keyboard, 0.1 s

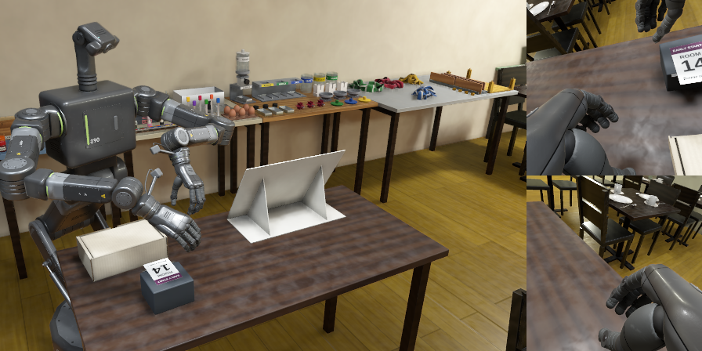R -192 717 1180, 29 89 34, 88 -12 -46, 26, tips 15 27 124, 21 67 125, 4 67 126, -12 68 122, -28 70 109. L -245 723 1391, -22 96 -16, -81 -9 58, 61, tips 15 -9 125, 21 -85 126, 4 -85 125, -12 -86 121, -28 -88 109. Base. Camera 885, 1 40 92, 100 -3 0

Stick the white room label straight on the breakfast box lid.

R> a10 r2 s2 k1 q3 l3 z3
